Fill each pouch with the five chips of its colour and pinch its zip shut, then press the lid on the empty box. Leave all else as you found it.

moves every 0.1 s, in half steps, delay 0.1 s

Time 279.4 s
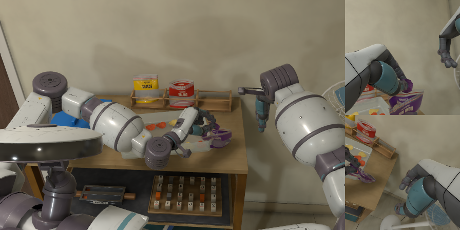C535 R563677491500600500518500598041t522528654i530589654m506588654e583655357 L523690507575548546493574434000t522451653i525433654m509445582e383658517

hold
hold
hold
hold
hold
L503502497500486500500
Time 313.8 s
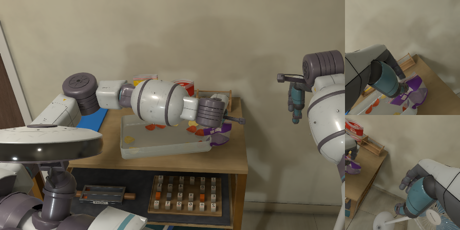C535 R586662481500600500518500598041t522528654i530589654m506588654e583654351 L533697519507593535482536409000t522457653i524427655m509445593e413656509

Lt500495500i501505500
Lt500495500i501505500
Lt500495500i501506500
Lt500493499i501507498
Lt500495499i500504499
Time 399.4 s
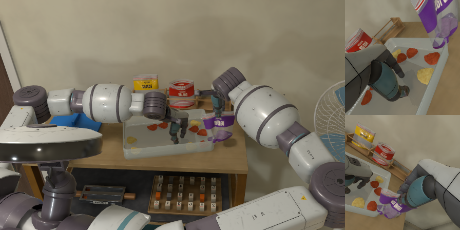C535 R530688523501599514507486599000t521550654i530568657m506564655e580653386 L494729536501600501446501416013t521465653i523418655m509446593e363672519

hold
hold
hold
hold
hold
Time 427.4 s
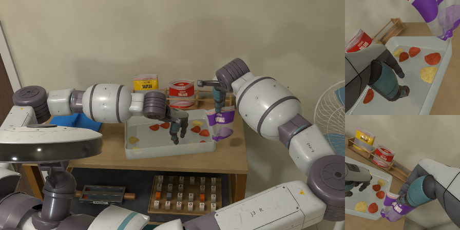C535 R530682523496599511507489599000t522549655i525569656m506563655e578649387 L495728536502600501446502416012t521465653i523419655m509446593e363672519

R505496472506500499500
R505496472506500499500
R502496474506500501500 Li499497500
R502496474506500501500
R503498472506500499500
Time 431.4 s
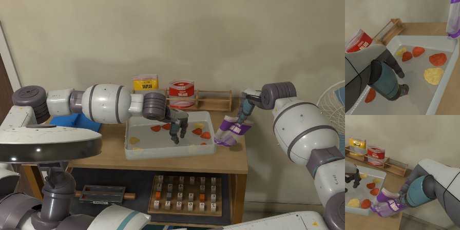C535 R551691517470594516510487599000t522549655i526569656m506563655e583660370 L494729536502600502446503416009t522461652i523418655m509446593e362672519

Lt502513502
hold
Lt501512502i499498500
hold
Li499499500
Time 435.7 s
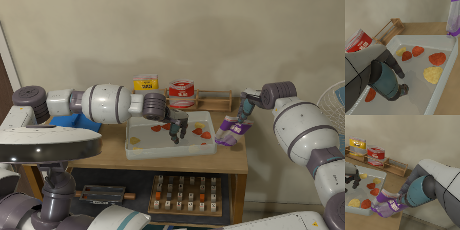C535 R551691517470594516510486599000t522550655i526569656m506563655e583660370 L494729536502600502446503416007t521460652i523420654m509446593e362672519

Lt501507502
Lt501508502i499496501
Lt501509502
Lt501510502i499495501
hold
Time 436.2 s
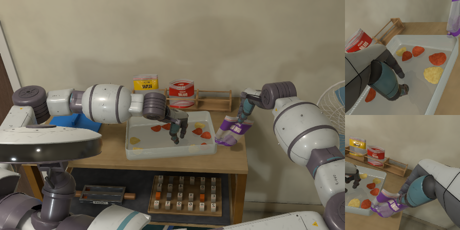C535 R551691517470594516510486599000t522550655i526569656m506563655e583660370 L494729536502600502446502416008t521461652i523420654m509446593e362672519

Lt501511502
Lt501512502
Lt501512503
Lt501513503i499494501
Lt501513503
Lt500514503
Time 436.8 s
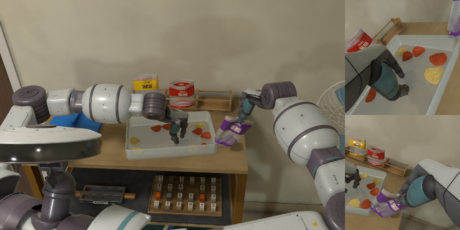C535 R551691517470594516510486599000t522550655i526569656m506563655e583660370 L494729536502600502446502416010t522462653i523418655m509446593e363672519

Lt500515503
Li499498501
Lt500515502
Lt500516502
Li499500500
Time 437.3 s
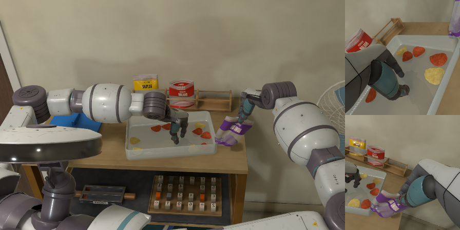C535 R551691517470594516510486599000t522550654i526569656m506563655e583660370 L494728536502600501446502416014t522465653i522416656m509446593e363671519

Li500501500
hold
Lt499510501i500502499
Lt499508501i500503499
Lt499506501
Lt499505501
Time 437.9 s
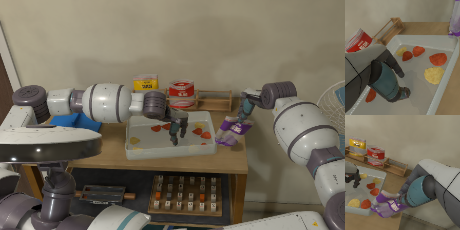C535 R551691517470594516510486599000t522550654i526569656m506563655e583660370 L494728536501600501446501416018t521470654i523417655m509446593e363671519

Lt500504501
Lt500503501
Lt500502501
Lt500501501i500502500
hold
Lt500501500
Lt499500500
Lt500499500i500501499
Lt500498500
Lt500498500
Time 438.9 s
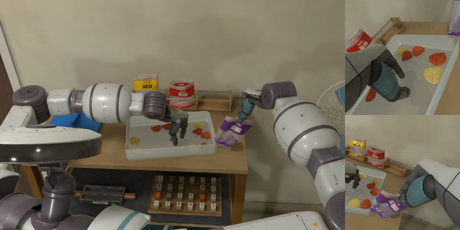C535 R551690517470594516510486599000t522550654i526569656m506563655e583660370 L494728536501600501446501416016t521469654i523419655m509446593e363671519

Lt500498500i500499500
Lt500497500
hold
Lt500497500
Lt500496500
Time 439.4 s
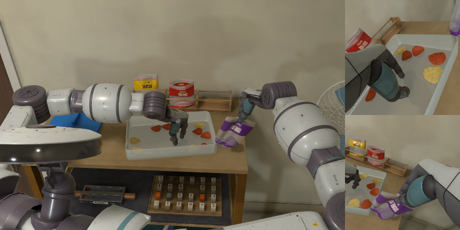C535 R551690517470594516511486599000t522550654i526569656m506563655e583660370 L494729536501600500446501416014t521467653i523420654m509446593e363671519

hold
hold
Lt501496500
Lt501495499
hold
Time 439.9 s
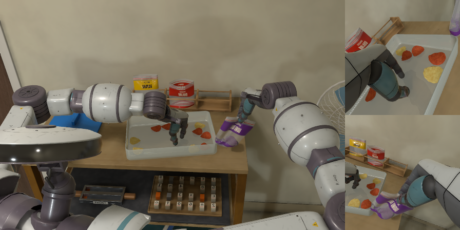C535 R551690517470594516511486599000t522550654i526569656m506563655e583660370 L494728535501600500446500416014t521467654i523419654m509446593e363671519

hold
Li500499501
Lt501494500
hold
Lt501494499i499498500
Lt501494499i499498500
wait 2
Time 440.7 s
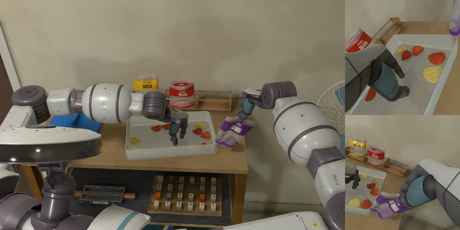C535 R551690517470594516511486599000t522550654i526569656m506563655e583660370 L494728535501600500446501416013t521466653i523419655m509446593e363671519

hold
Lt502493499
hold
hold
Li499498501
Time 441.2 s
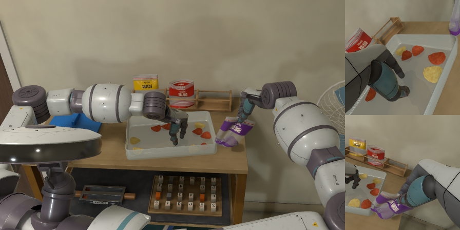C535 R551690517470594516511486599000t522550654i526569656m506563655e583660370 L494728535501600500446501416013t521466653i523419655m509446593e363671519

hold
hold
Lt502494499
Li499496500
Lt501497499
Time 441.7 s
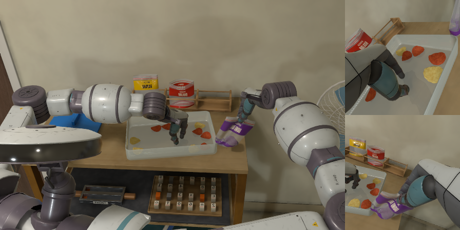C535 R551690517470594516511486599000t522550654i526569656m506563655e583660370 L494729536502600501446502416009t522462653i523421655m509446593e363672519

Lt501499500i499495501
Li499495501
Lt500502501
Lt500503501i499494501
Lt500504501
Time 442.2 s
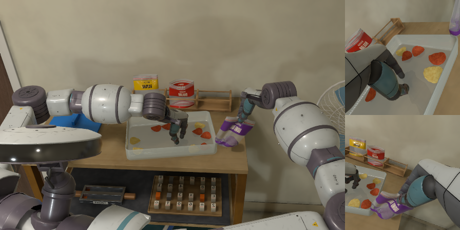C535 R551690517470594516511486599000t522550654i526569656m506563655e583660370 L494729536502600502446502416007t523460652i523420654m509446593e362672519

Lt500505501i499493501
Lt500506501
Lt500507502
Lt499507502
Lt499508502i499493502
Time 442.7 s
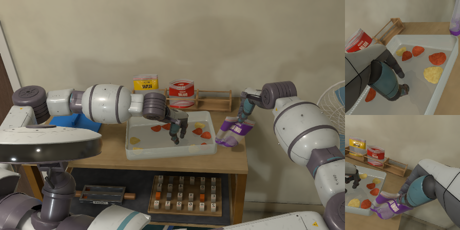C535 R551690517470594516511486599000t522550654i526569656m506563655e583660370 L494729536502600502446502416009t523461652i523418654m509446593e362672519

Lt499509502
Lt499509502i499495501
Lt499510502
hold
Lt498511502
Lt498512502
Li499496501
Lt498513502
Lt498513502
Lt498514502
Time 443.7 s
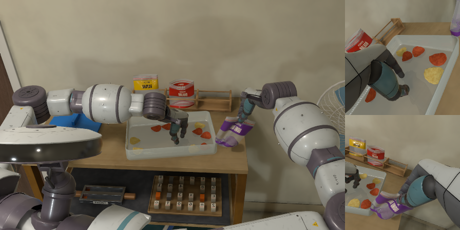C535 R551690517470594516511486599000t522550655i526569656m506563655e583660370 L494729536502600502446503416010t522463653i523418655m509446593e363672519

hold
hold
Lt498513502
Lt498512502i499497500
hold
Lt498510502
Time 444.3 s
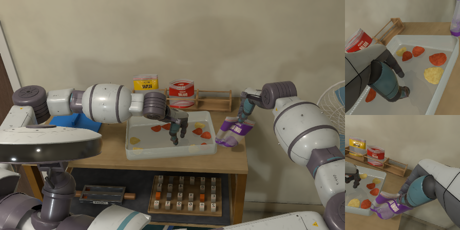C535 R551690517470594516511486599000t522550655i526569656m506563655e583660370 L494728536502600501446502416017t521468653i523416655m509446593e363671519

Lt498508501
Li500501500
Lt498507501
hold
Lt498505501i500502500
hold
Lt498504501i500503499
Lt499503501
Lt499503501i500503499
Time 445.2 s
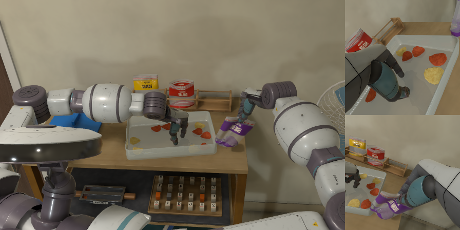C535 R551690517470594516511486599000t522549655i526569656m506564655e583660370 L494728536502600501446502416016t521468654i523417655m509446593e363671519

Lt499503501i500501500
Lt499503501
R501506502
R499500504497500497500 Lt499503501
R495492503497500495500 Lt499502500
R491488504498500493500
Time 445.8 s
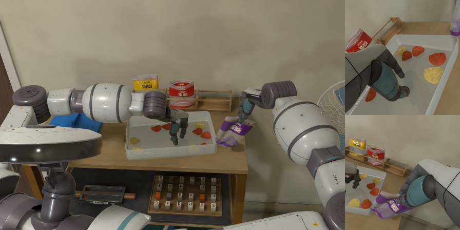C535 R551690517471594516510487599000t522549655i526569656m506564655e583659370 L494728536501600500446501416014t521467654i523419655m509446593e363671519

R491488504498500493500
R493488504498500493500 Li500499500
R495486505498500493500 Lt500501501
R493484502496500493500
R495486503 Lt500500501
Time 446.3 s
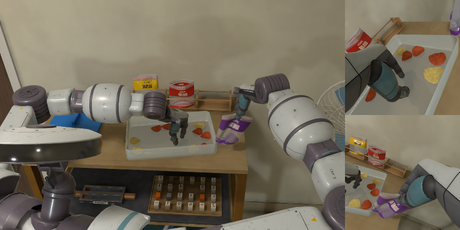C535 R548686517477596515510487599000t522549655i526569656m506564655e583657372 L494729536501600501446501416014t521467653i523419655m509446593e363671519

R499490504499500498500
Re499490498
hold
hold
hold
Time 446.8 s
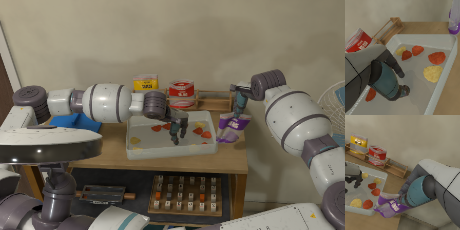C535 R547684517479597514509488599000t522549655i526569656m506564655e582655373 L494729536501600500446501416012t522464653i523418655m509446593e363672519

Li500501501
hold
hold
Lt498502500
hold
Lt498503500
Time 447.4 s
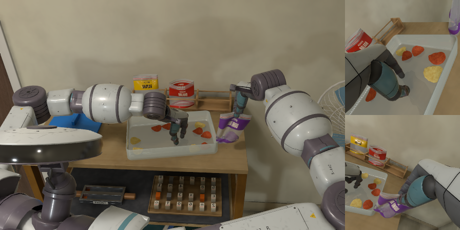C535 R547684517479597513509488599000t522549655i526569656m506564655e582655373 L494728536502600501446502416012t522465653i523419655m509446593e363672519

Li499499499
hold
hold
hold
hold
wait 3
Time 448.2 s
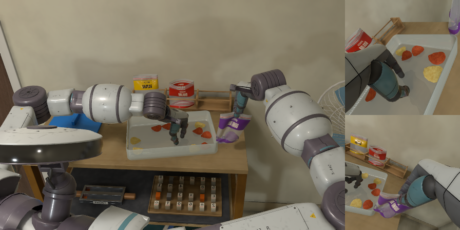C535 R547684517479597513509488599000t522549655i526569656m506564655e582655373 L494729536502600501446502416013t522465653i523418655m509446593e363672519

hold
Lt498502501
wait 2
Li500501500
hold
Lt498503501
hold
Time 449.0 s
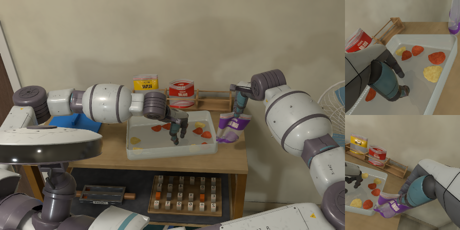C535 R547684517479597514509488599000t522549655i526569656m506564655e582655373 L494729536501600501446501416013t522465653i523418655m509446593e363672519

hold
Li500501500
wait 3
Li500502500
hold
Lt498503501
